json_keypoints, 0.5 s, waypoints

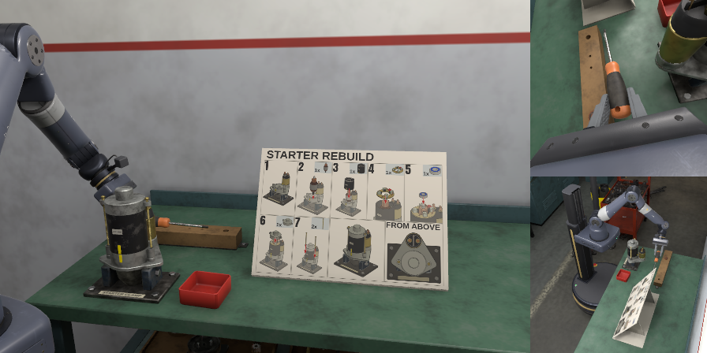R 574 45 85, 16 -62 -77, -97 -25 0, 33. Camera -300 -674 495, 88 38 -27, 39 -92 -2
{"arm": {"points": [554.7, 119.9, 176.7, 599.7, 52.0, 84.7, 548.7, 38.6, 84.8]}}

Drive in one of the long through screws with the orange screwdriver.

{"arm": {"points": [651.3, 72.6, 354.8, 686.1, 8.3, 256.8, 640.2, -3.2, 259.5]}}
